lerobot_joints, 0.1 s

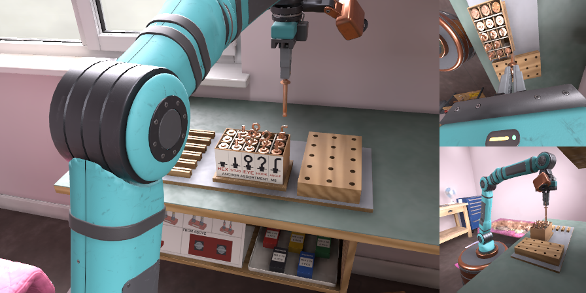R joints 14 14 72 0 93 81, 780 -185 271, 0 0 -100, 100 -9 0, 5. Base. Camera -90 -241 613, 82 21 -53, 21 -98 -6
{"j1.pos": 14.4, "j2.pos": 14.5, "j3.pos": 72.4, "j4.pos": 0.0, "j5.pos": 92.6, "j6.pos": 81.0, "grip.pos": 5, "forward.pos": 0.0, "left.pos": 0.0, "turn_left.pos": 0.0}

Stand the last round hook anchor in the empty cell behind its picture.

{"j1.pos": 12.0, "j2.pos": 12.0, "j3.pos": 78.8, "j4.pos": 0.2, "j5.pos": 88.9, "j6.pos": 83.4, "grip.pos": 0, "forward.pos": -0.2, "left.pos": 0.1, "turn_left.pos": 0.0}
